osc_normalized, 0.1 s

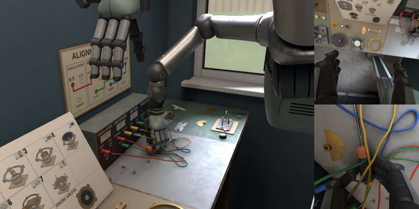R 527 -200 26, 1 5 -100, -89 46 2, 29, tips 0 -25 145, 23 19 147, 0 22 146, -23 23 147. L 402 272 494, 0 0 -100, 0 -100 0, 126, tips 0 76 145, 23 -74 147, 0 -74 147, -23 -74 147. Base. Camera 139 767 622, 34 -87 -37, -93 -36 0

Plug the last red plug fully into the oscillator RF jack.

[0.003, -0.003, 0.004, -0.027, -0.052, 0.043, 0.77, 0.000, 0.000, 0.000, 0.000, 0.000, 0.000, 0.000, 0.000, 0.000, 0.000, 0.000, 0.000, 0.000, 0.000, 0.000, 0.000, 0.000, 0.000, -1.00, 0.000, 0.000, 0.000, 0.000, 0.000, 0.000, 0.000, 0.000, 0.000, 0.000, 0.000, 0.000, 0.000, 0.000, 0.000]
